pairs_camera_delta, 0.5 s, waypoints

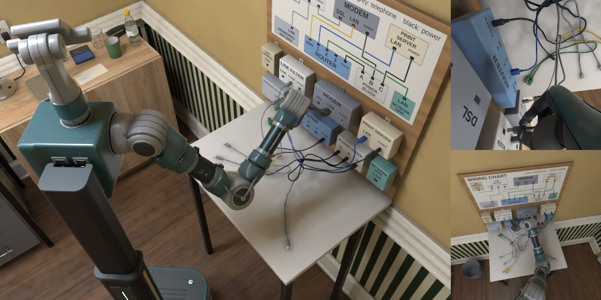R 240 -194 1446, 19 -67 72, -20 69 70, 0, tips 12 37 125, 16 56 126, 7 45 63, -10 43 56, -22 42 51. Base. Camera 1248, -8 -64 -76

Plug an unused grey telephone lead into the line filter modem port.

position x=+3 y=-2 z=+1 rotation rx=-0.4 ry=-1.0 rz=+1.5 thumb thumb_x=+4 thumb_y=+12 thumb_z=-3 index index_x=+2 index_y=-13 index_z=-5 middle middle_x=+0 middle_y=+0 middle_z=+0 ring ring_x=+0 ring_y=+0 ring_z=+0 little little_x=+1 little_y=-1 little_z=+0 | base forward=+0 left=+0 turn_left=+0.0
